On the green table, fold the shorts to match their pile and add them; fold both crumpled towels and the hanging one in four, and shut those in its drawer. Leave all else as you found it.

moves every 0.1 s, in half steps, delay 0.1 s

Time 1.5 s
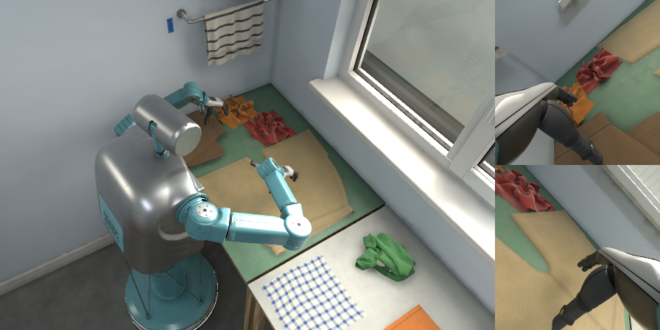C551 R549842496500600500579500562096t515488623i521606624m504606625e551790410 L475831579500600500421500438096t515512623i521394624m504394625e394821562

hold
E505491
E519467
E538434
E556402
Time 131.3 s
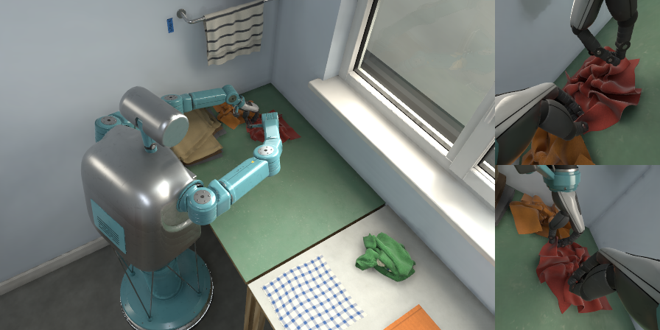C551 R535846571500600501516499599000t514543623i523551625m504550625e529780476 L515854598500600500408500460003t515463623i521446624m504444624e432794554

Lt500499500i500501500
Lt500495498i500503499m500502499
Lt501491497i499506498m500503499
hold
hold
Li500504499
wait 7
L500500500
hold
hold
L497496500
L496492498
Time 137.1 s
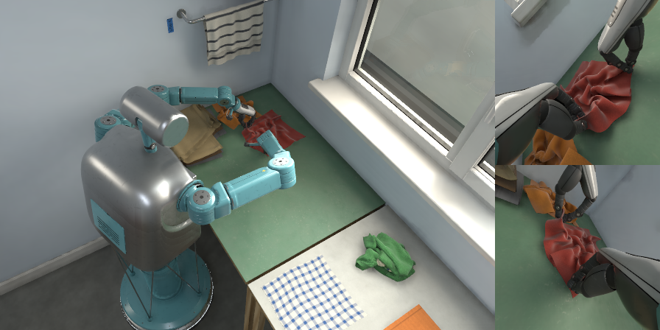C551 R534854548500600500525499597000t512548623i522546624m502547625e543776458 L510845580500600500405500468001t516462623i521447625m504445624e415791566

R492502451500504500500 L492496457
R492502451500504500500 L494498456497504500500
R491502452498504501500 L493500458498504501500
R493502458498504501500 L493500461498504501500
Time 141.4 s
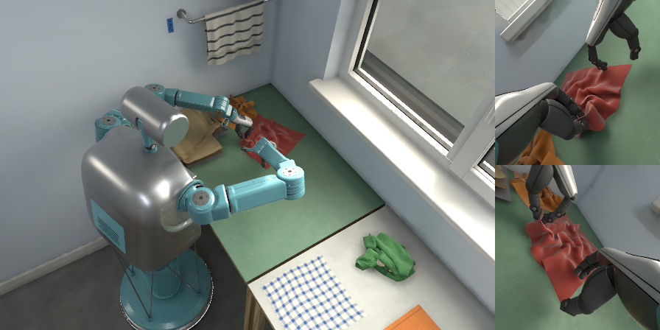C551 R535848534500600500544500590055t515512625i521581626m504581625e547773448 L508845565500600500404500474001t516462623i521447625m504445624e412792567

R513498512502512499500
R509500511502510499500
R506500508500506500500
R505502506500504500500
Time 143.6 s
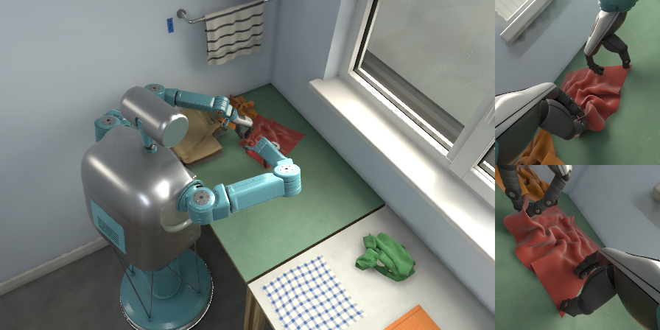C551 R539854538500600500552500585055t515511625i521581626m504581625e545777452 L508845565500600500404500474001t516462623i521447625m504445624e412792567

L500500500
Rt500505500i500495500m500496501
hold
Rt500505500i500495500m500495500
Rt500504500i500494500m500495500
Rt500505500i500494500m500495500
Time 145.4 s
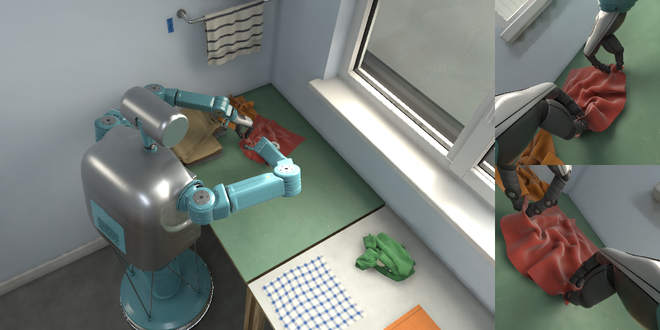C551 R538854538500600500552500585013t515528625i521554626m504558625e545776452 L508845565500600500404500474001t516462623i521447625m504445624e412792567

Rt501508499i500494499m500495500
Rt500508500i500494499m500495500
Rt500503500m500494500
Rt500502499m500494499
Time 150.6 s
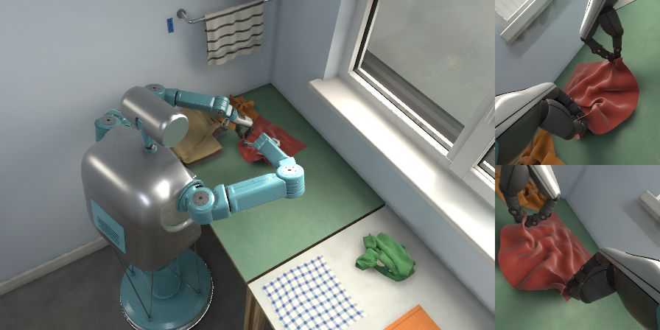C551 R538844534500600500552500585000t514535625i521548625m504551626e548771447 L508844565500600500404500473001t516462623i521447625m504445624e412792567

R505464475505494496500e510476462 L493462485502484493500
R508454469505492496500e511472454 L490454479502480493500
R508446467506492498500e510472447 L488448476502480493500
R505444466506492498500e509474443 L488444476503480495500
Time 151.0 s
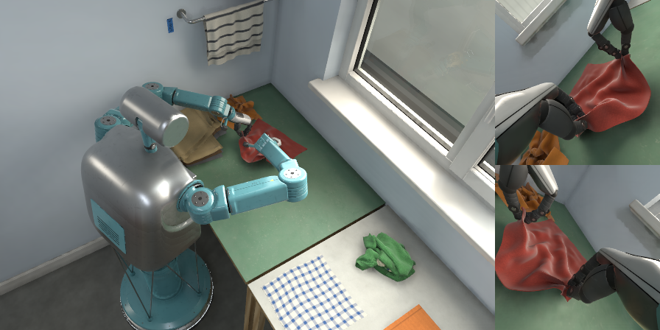C551 R539836529502600504548495588000t514535625i521548625m504551626e550766438 L506836561505600502408505462001t516462623i521447625m504445624e410789569

R504442468507492496500e506476445 L487440479503482495500
R504440471507494496500 L487440479503484495500e501470504
R504438473507496496500 L487438479503486492500e501468504
R502438475507496496500 L487438479505488493500
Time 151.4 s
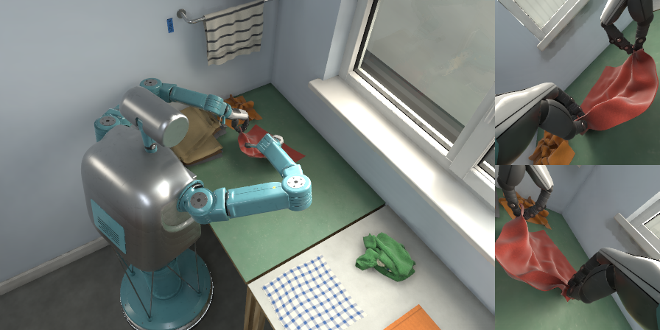C551 R540823523505599510544489589000t514535625i521548625m504551626e551761427 L504824557509599505414510450001t516462623i521447625m504445624e410783570

R502438475506496498500 L489438481505490493500
R502436477506496498500 L490436482505492493500
R502436477507496496500 L490436482505492493500
R502436480507496496500 L487436482503492495500
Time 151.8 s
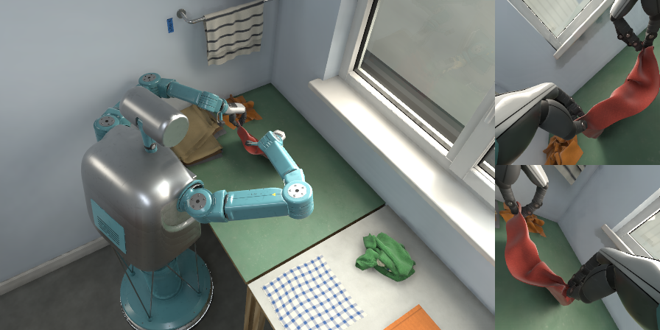C551 R541810518507599515541483590000t514535625i521548625m504551626e550758417 L502810553514598510418517445001t515462623i521447625m504445624e411778570

R502436480507498496500 L489436483503492495500
R500434482507498496500e491480468 L490436485505492493500e507460496
R500434482507498496500 L491434484505494493500
R499434483507498496500 L490434485506496495500
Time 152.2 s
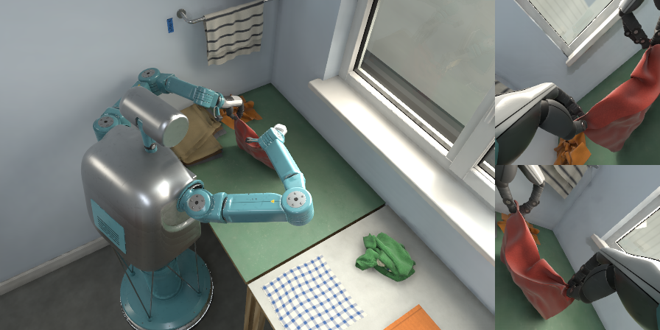C551 R541796514509597521538477589000t514535625i521548625m504551626e549755410 L499796550519597514423523441001t515462623i521446625m504445624e412770569

R498438486506498498500 L491436487506496495500
R497442490506498498500 L491440489503498495500
R496452493506500498500 L492452491502498496500
R498466494 L495466494503500497500
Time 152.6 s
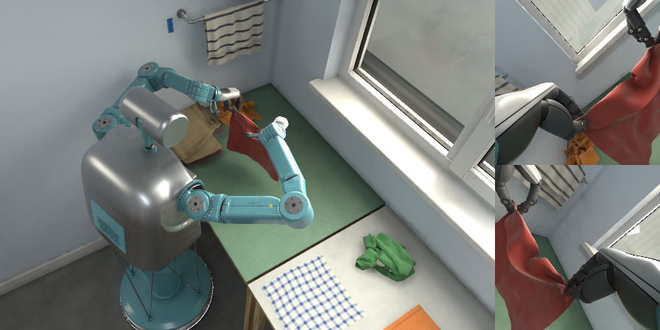C551 R541783511511596526537472589000t514535625i521548625m504551626e547753407 L498783547522596517425528440001t515461623i521446625m504445624e413764568

R500482497502500499500 L497482497
hold
hold
hold
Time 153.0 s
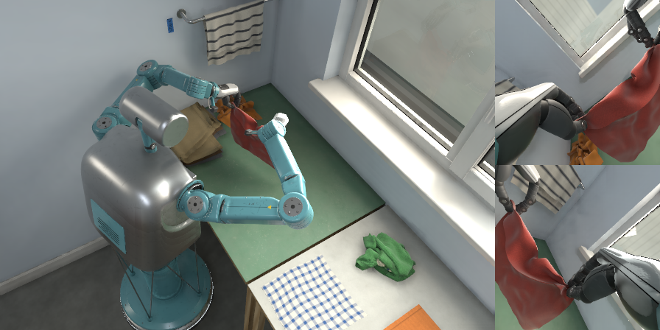C551 R541780511511595527537470588000t514535625i521548625m504551626e547752406 L497780547523596518425529440000t515461623i521446625m504445624e413763568

R500500500
hold
hold
hold
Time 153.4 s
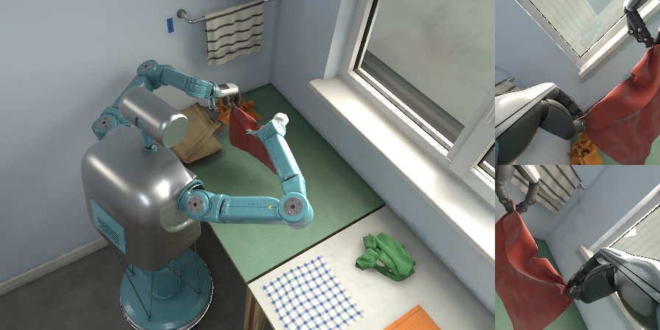C551 R541780511511595527537470588000t514535625i521548625m504551626e547752406 L497780547523596518425529440000t515461623i521446625m504445624e413763568

hold
hold
hold
hold
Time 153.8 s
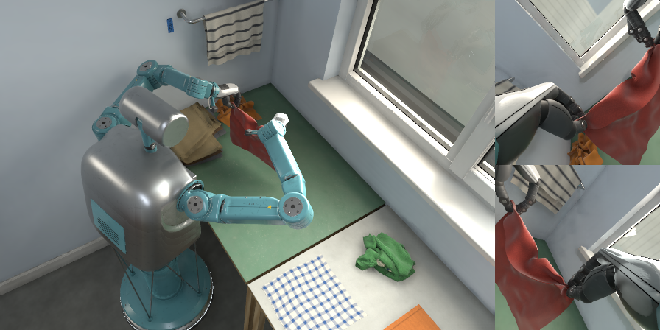C551 R541780511511595527537470588000t514535625i521548625m504551626e547752406 L497780547523596518425529440000t515461623i521446625m504445624e413763568

hold
hold
hold
hold
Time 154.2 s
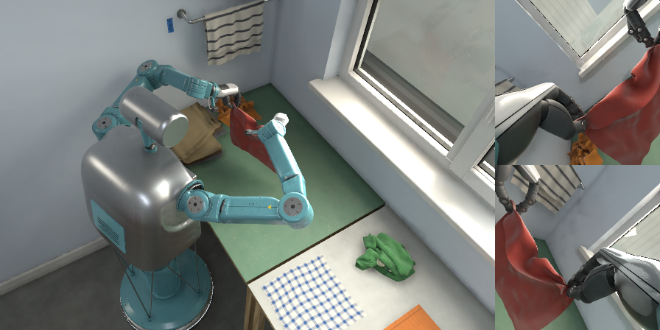C551 R541780511511595527537470588000t514535625i521548625m504551626e547752406 L497780547523596518425529440000t515461623i521446625m504445624e413763568

B498499499
B491495495
B482489488
B472483480
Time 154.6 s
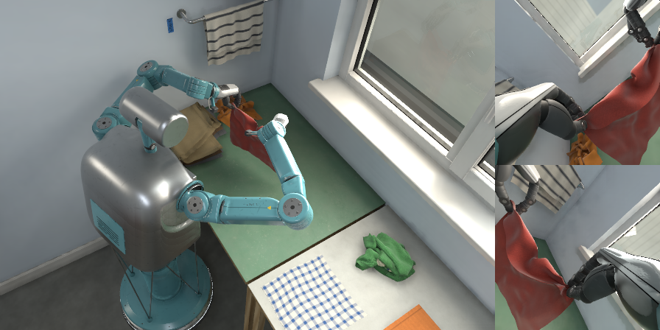C551 R541780507512596527537471588000t514535625i521548625m504551626e546752400 L498780544523596518425529441000t515461623i521446625m504445624e415763563

B463478474
B456474470
B450471467
R499498499 B447470464
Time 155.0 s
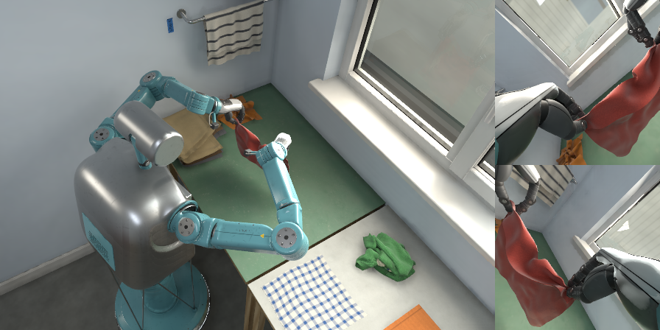C551 R542780476514596526545470584000t514535625i521548625m504551626e537752366 L502780516524596516420529448000t515461623i521446625m504445624e422763541

B445469463
B445469463
B448470464
B452472467
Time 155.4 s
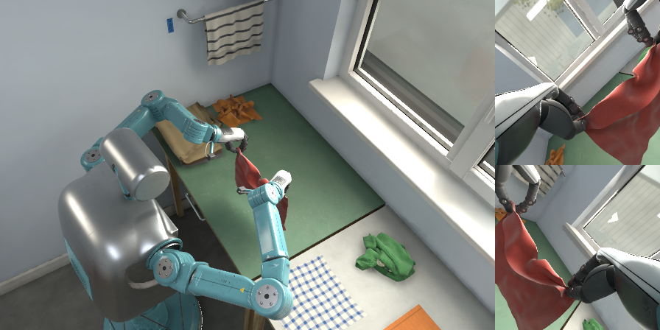C551 R539779434517595525554470579000t514535625i521548625m504551626e522752326 L504780478526596513415529457000t515461623i521446625m504445624e427763513

B458476471
B465480476
B474485482
B483490488
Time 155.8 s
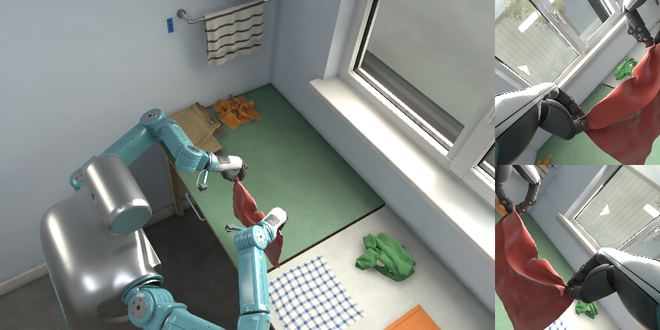C551 R534779403519595523560470574000t514535625i521548625m504551626e509752300 L503779450527596511411529465000t515461623i521446625m504445624e429763493

hold
hold
hold
hold
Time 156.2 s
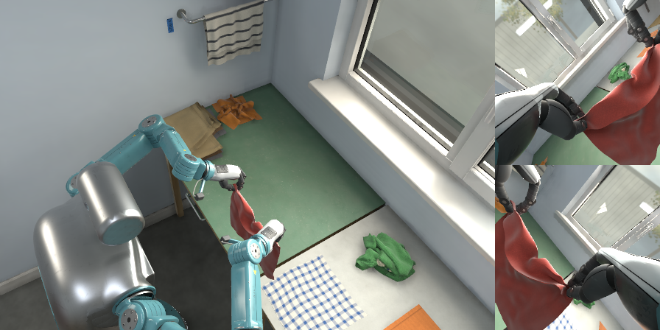C551 R533780399519595523562470573000t514535625i521548625m504551626e508752297 L503780446527596511411529466000t515461623i521446625m504445624e429763492

hold
hold
hold
hold
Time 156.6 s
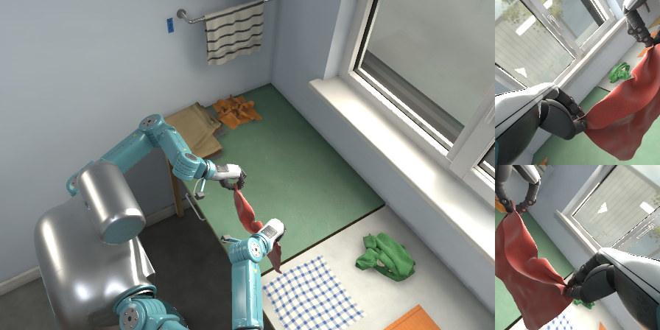C551 R533779399519595523562470573000t514535625i521548625m504551626e508752297 L503780446527596511411529466000t515461623i521446625m504445624e429763492

hold
hold
R493500500 L491500504
R481500500499500502500 L480500506499500502500
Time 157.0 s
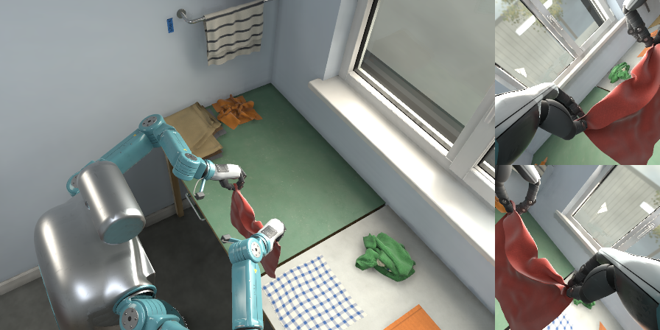C551 R533780399519595523562470573000t514535625i521548625m504551626e508752297 L503780446527596511411529466000t515461623i521446625m504445624e429763492

R472500499496500502500 L466502509498500503500
R467502501496500502500 L459502512500500504500
R461506502495500504500 L457504513499500506500
R460506501 L454506514499500506500
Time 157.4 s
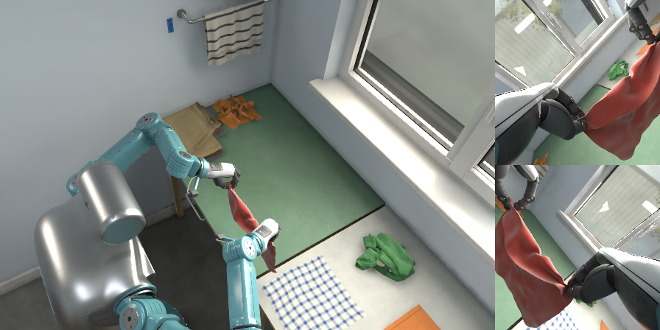C551 R527780398518596521562473573000t514535625i521548625m504551626e508751298 L495780448525596510410527466000t515461623i521446625m504445624e424763495

R461508502495500504500 L454508514499500506500
R463510503495500504500 L457510513
R466512505495500504500 L461512513497500505500
R467512503495500504500 L464512513497500505500
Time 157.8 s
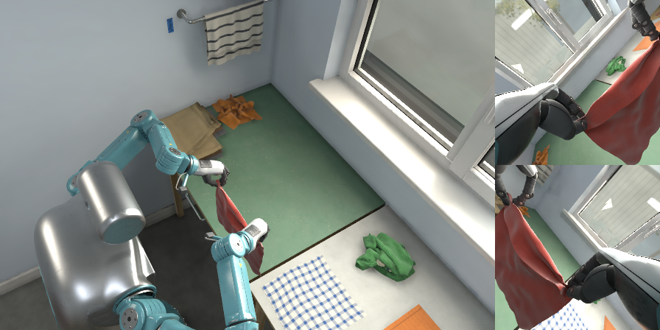C551 R519782399515597518563477574000t514535625i521548625m504551626e508749300 L486782451522597509409524465000t515461623i521446625m504445624e418765500

R469512504 L467512512499500506500
R471516505498500503500 L469516512
R474520508495500504500 L472520511500500504500
R476524509495500504500e503486518 L473524509499500506500
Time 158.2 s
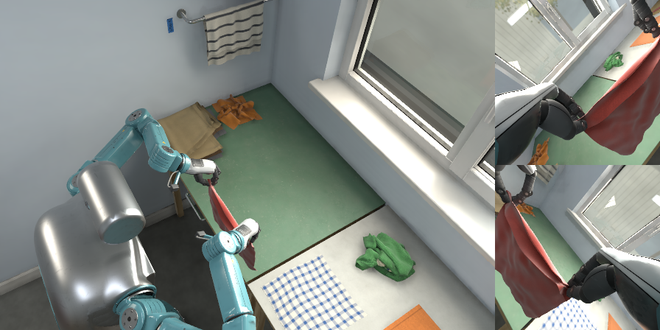C551 R512785400513598515563480575000t514535625i521548625m504551626e509748303 L479785453519598507408521465000t515461623i521446625m504445624e413767503

R476532509 L476530509499500506500
R477536507498500503500 L478536510e474514512
R481540507 L480540509498500503500
R483540508496500502500 L483540508498500503500
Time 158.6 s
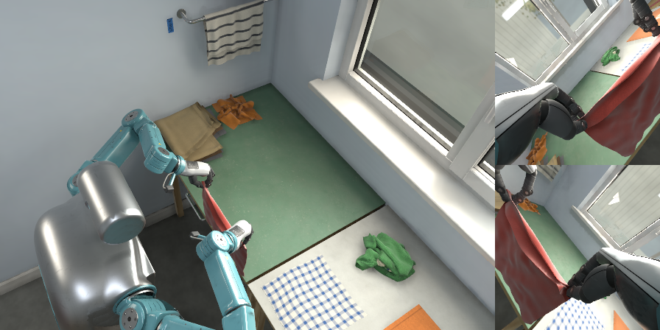C551 R507792401511599513564483575000t514535625i521548625m504551626e511747307 L473792455516598506408517465000t516461623i521446625m504445624e408770505

R487534506 L490534505498500503500
R492526505 L493524503
R496514502499500502500 L494514501
hold
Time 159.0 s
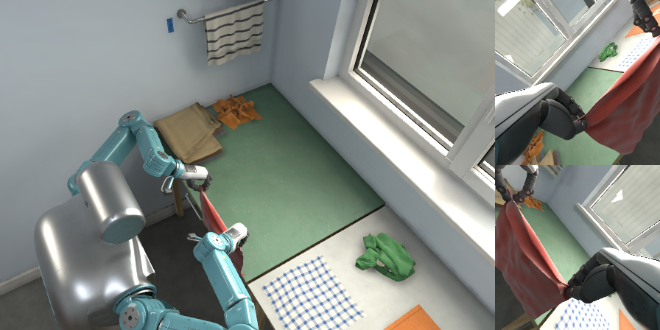C551 R505798402510599511564485575000t514535625i521548625m504551626e512748310 L471798456514599505408515465000t516461623i521446625m504445624e406774506

hold
hold
hold
hold
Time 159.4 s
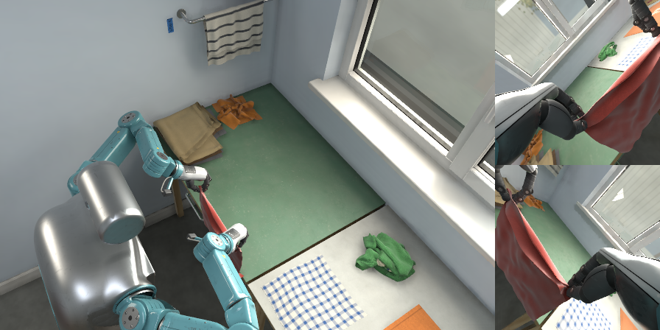C551 R505799402509599511564486575000t514535625i521548625m504551626e512748310 L471799456514599505408515465000t515461623i521446625m504445624e406774506

hold
R502500501
hold
hold
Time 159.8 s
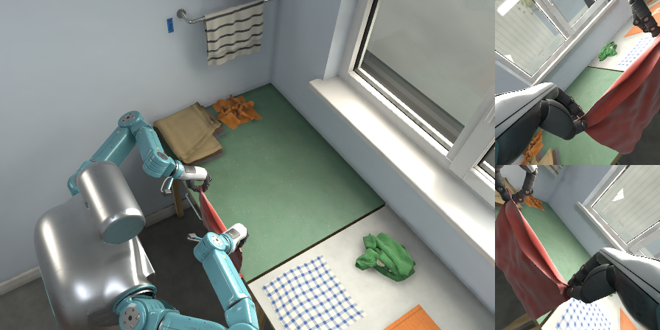C551 R505799403509599511564485575000t514535625i521548625m504551626e512748310 L471799456514599505408515465000t515461623i521446625m504445624e406774506

hold
hold
R507500504 L508500505
R515500509 L517500511
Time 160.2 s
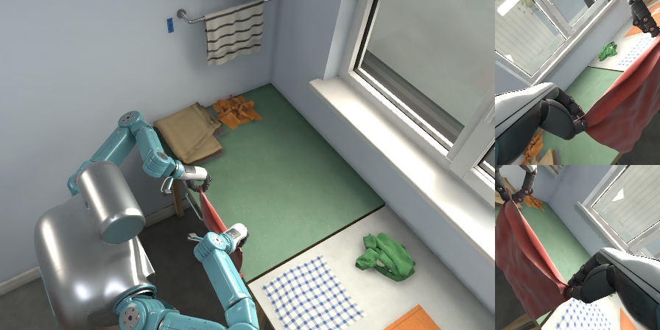C551 R505798403509599511564485575000t514535625i521548625m504551626e512748311 L471798456514599505408515465000t515461623i521446625m504445624e406774506

R524500515 L523502516
R529502518 L528502520
R534502521 L533502523
R536502522501500498500 L536502522
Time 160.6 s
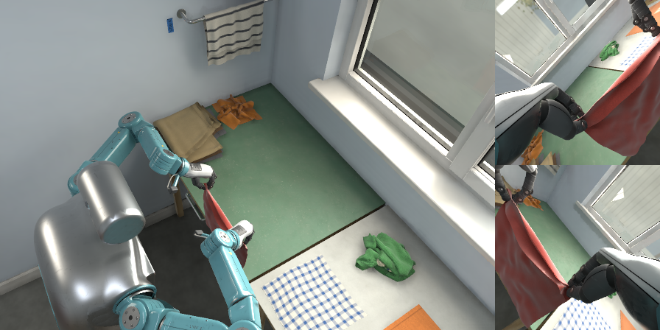C551 R511799407509599511564486575000t514535625i521548625m504551626e513749313 L477799460514599505408515465000t516461623i521446625m504445624e406775506

R536504522 L536502522
R534506521e503498514 L533504523
R533506523 L533506523
R532504520 L531506522
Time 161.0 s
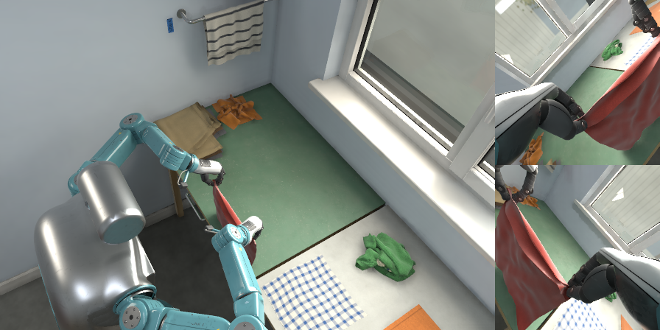C551 R518800412510599511564485575000t514535625i521548625m504551626e514749316 L484800465514599505408515465000t515461623i521446625m504445624e407776506

R531506519 L532506520
R531506519 L531506519
R531508519 L529508518
R529510518500500500500 L529510518500500500500e506498499
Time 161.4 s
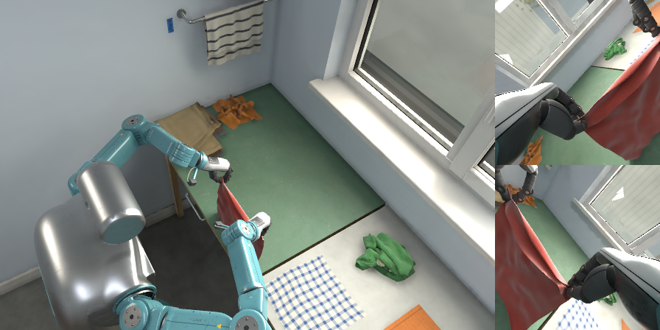C551 R525801416510599511564485575000t514535625i521548625m504551626e516751319 L491801469514599505408515465000t515461623i521446625m504445624e408778505

R529516518 L529514518
R528520515499500502500 L529518518500500500500
R528522515 L527524517499500502500
R527526517497500501500 L525526516
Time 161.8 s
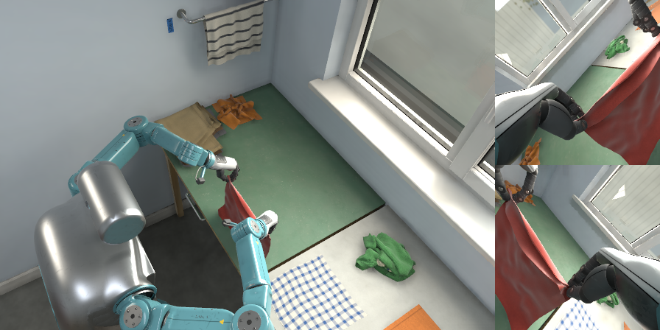C551 R531805420509599510564486575000t514535625i521548625m504551626e517753323 L497805473513599505407514465000t515461623i521446625m504445624e410779504

R525530516497500501500 L525530516501500503500
R524532515499500502500e505508519 L524534518500500504500
R522532514499500502500 L522534514
R520530513499500502500 L519530512499500502500
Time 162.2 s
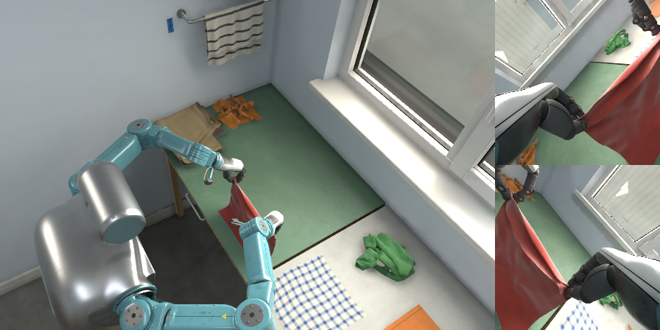C551 R536812423507599509564489576000t514535625i521548625m504551626e518755327 L502812476510599504407511465000t515461623i521446625m504445624e413782503

R515526509497500501500 L515524509499500502500
R513520506 L512518507
L507510504
R502504501 L502504501
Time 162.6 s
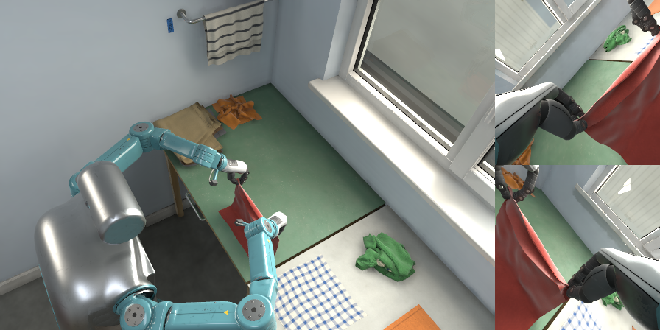C551 R538816424507599507564490576000t514535625i521548625m504551626e519758330 L505816478510599504407510465000t516461623i521446625m504445624e414784502

hold
hold
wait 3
R508506505 L508506505
R520512510499500502500 L519514512
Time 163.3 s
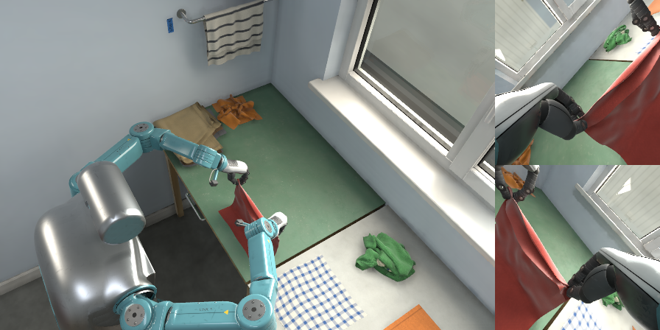C551 R539816425507599508564490576000t514535625i521548625m504551626e519758330 L505816478510599504407510465000t515461623i521446625m504445624e414784502

R530520516 L527522517499500502500
R533524518499500502500 L532524520498500503500
R533528518498500503500 L535526519498500503500
R533528518496500502500 L533528518500500504500
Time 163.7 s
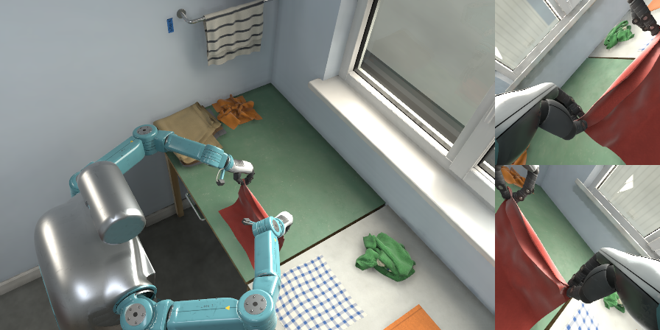C551 R545821428505600506565492576000t514535625i521548625m504551626e520761335 L512821482507600502407508465000t516461623i521446625m504445624e418786500

R529528518495500504500 L528528515499500506500
R524526515495500504500 L522526514499500506500
R520524510495500504500 L520524510499500506500
R515524507492500505500e498506527 L516522508497500508500e520496487
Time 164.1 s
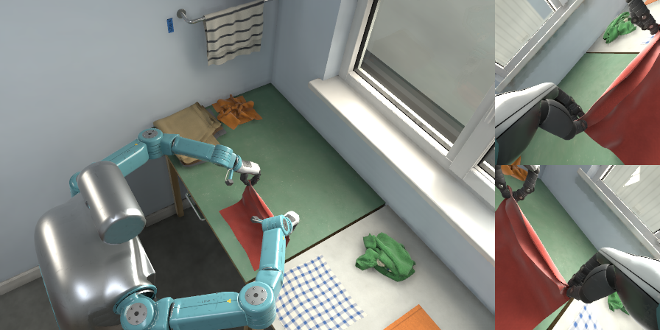C551 R550827432502600502565497576000t514535625i521548625m504551626e520764342 L517827485503600501406503465000t515461623i521446625m504445624e423787496

R513522506491500506500e496502526 L511522505496500510500
R508520505491500506500 L507520504496500510500
R503520499490500508500 L503520502495500511500
R498518496489500510500 L499518497493500515500
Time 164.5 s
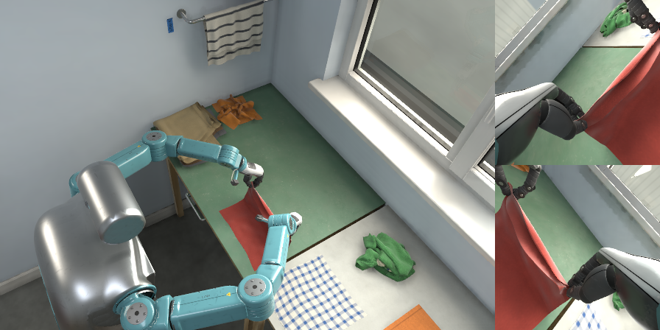C551 R552832432496600495565506576000t514535625i521548625m504551626e519766347 L518832485495600498407494465000t516461623i521446625m504445624e426787494

R490514494485500512500 L491514492493500519500
R483514489481500516500 L484512488492500524500
R478514486479500518500 L478512486491500525500
R473514486479500518500 L476514482491500525500
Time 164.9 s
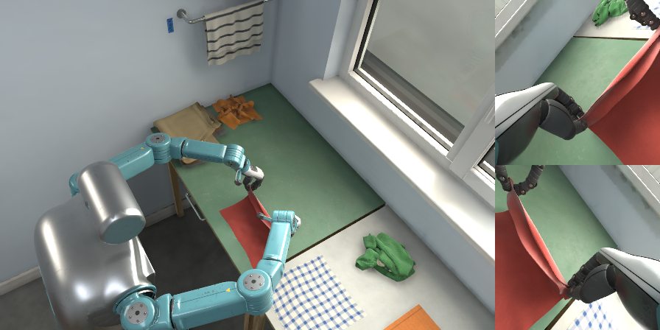C551 R548835430486597483563522574000t514535625i521548625m504551626e518767352 L515835483479597492409478466000t516461623i521446625m504445624e430786490

R475516484481500516500 L475516484492500524500
R475518487483500516500 L476518485492500521500
R480520487485500512500 L478520486493500519500
R480522487485500512500 L480522487494500517500
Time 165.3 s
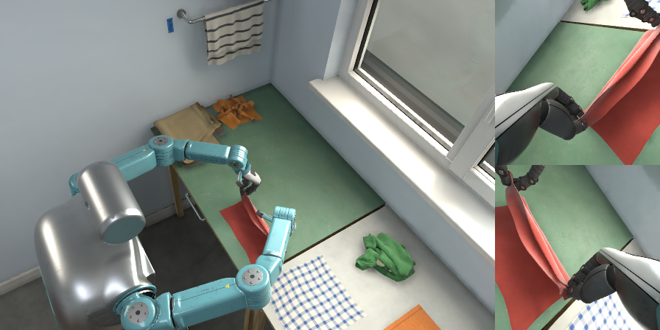C551 R543838427476593472560537571000t514535625i521548625m504551626e517769355 L510838480466593487413463467000t516461623i521446625m504445624e432786488

R478524486486500510500 L480524487495500516500
R478524486486500510500 L480526487495500516500
R478526486489500510500 L478526486496500514500
R478528486489500510500 L478526486494500513500
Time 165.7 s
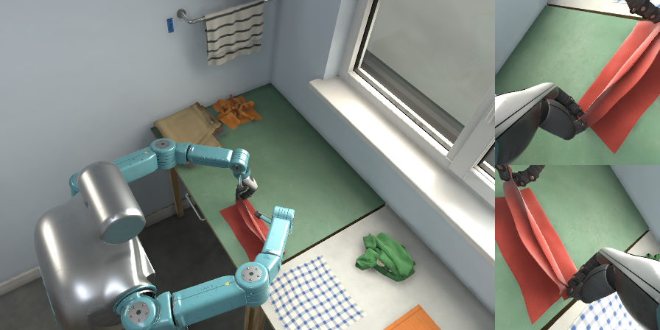C551 R538843423468587463556549566000t514535625i521548625m504551626e517772358 L504843476454587483418451469000t516461623i521446625m504445624e434789486

R480526487490500508500 L478526486495500511500
R481524488491500506500 L481526488496500510500
R485522491495500504500e500504504 L485522491497500508500
R488516493496500502500 L488516493
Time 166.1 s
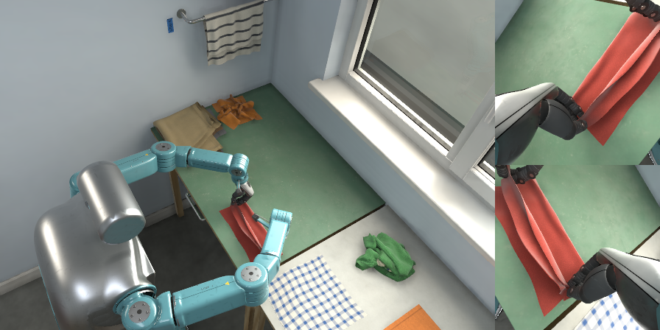C551 R534848420464583458554556563000t514535625i521548625m504551626e516774359 L500848473448583480422444471000t516461623i521446625m504445624e434792485

R495508497
hold
L500500500499500502500
hold
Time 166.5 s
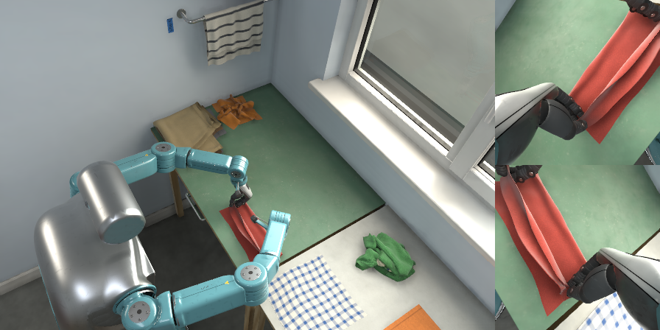C551 R533849420464583457554556563000t514535625i521548625m504551626e516775359 L499849473447583480423444471000t516461623i521446625m504445624e434792485

hold
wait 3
L501500503
hold
hold
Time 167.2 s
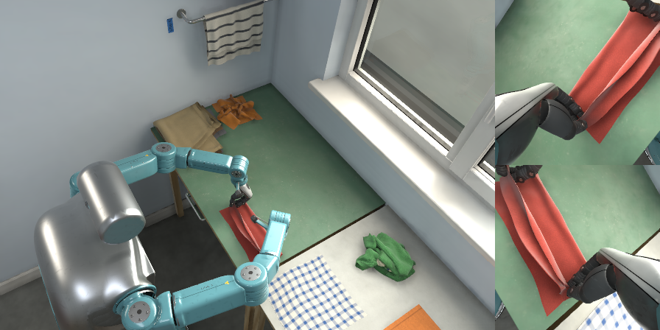C551 R533849420464583457554556563000t514535625i521548625m504551626e516775359 L499849473447582480423443471000t516461623i521446625m504445624e434792485

hold
R504492500503500499500 L502494504502500497500
R510484504505500496500 L507484507504500493500
R515474507510500492500 L514476508506500487500
R516470508512500489500 L517470511505500484500
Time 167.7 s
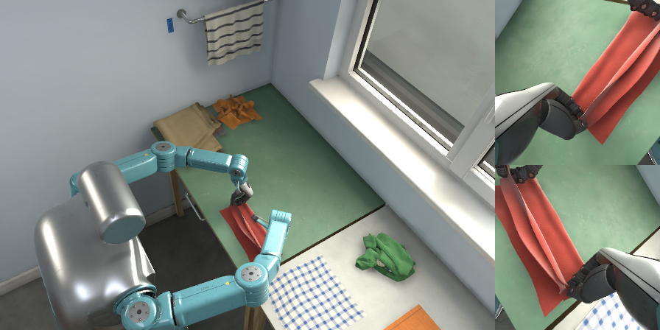C551 R535846421466585460555552565000t514535625i521548625m504551626e517773357 L501847474451585482420448469000t516461623i521446625m504445624e433791486

R520468510516500486500 L519468512506500483500e489482517
R521468511516500486500 L520468513507500481500
R523472512516500486500 L522470514508500479500
R523474512517500484500 L521474515508500476500
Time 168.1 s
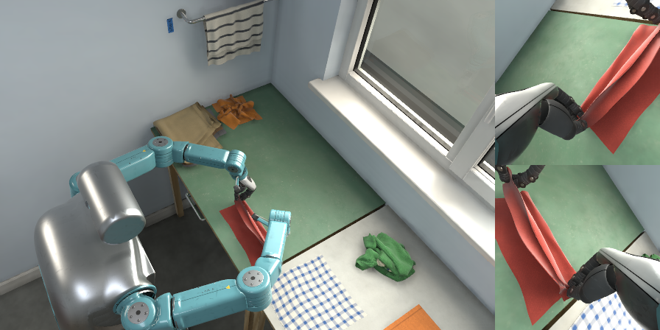C551 R540840424475592470560539570000t514535625i521548625m504551626e518769353 L506840477464592487414461467000t516461623i521446625m504445624e431788490

R523480512518500486500 L522480514508500476500
R523484512519500484500 L522484514506500478500
R525488513519500484500e503490480 L524486515508500476500
R524488515519498484500 L523488516510500476500
